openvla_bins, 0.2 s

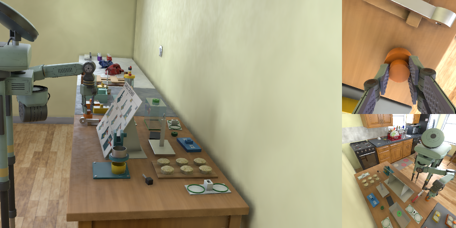R -474 -23 2156, -9 96 28, -82 9 -57, 28. Base. Camera 669, 9 -96 -27

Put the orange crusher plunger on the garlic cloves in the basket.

132 108 118 128 128 128 48 128 128 128
